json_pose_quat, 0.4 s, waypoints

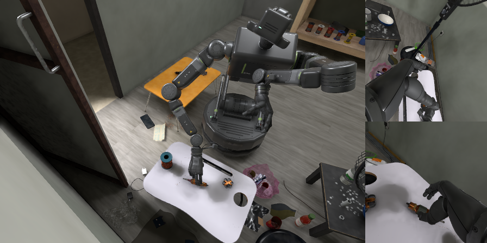R 628 -171 334, 19 24 -95, 98 1 20, 44, tips 15 17 124, 23 76 125, 6 76 125, -10 40 65, -22 39 59. L 479 15 714, 77 -48 -41, -33 -86 38, 96, tips 15 12 123, 21 -106 124, 4 -106 125, -13 -107 122, -28 -104 102. Camera 1119 -167 1401, -62 -15 -77, -25 97 1
{"right": {"position": [0.628, -0.171, 0.334], "rotation": [0.016, -0.686, -0.711, -0.157], "gripper": 0.044, "thumb": [0.015, 0.017, 0.124], "index": [0.023, 0.076, 0.125], "middle": [0.006, 0.076, 0.125], "ring": [-0.010, 0.040, 0.065], "little": [-0.022, 0.039, 0.059]}, "left": {"position": [0.479, 0.015, 0.714], "rotation": [0.256, 0.839, -0.053, 0.477], "gripper": 0.096, "thumb": [0.015, 0.012, 0.123], "index": [0.021, -0.106, 0.124], "middle": [0.004, -0.106, 0.125], "ring": [-0.013, -0.107, 0.122], "little": [-0.028, -0.104, 0.102]}}

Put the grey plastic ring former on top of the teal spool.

{"right": {"position": [0.602, -0.076, 0.347], "rotation": [0.034, -0.837, -0.527, -0.140], "index": [0.023, 0.077, 0.125], "middle": [0.006, 0.076, 0.126], "ring": [-0.010, 0.040, 0.066], "little": [-0.021, 0.039, 0.060]}, "left": {"rotation": [0.256, 0.839, -0.052, 0.477]}}
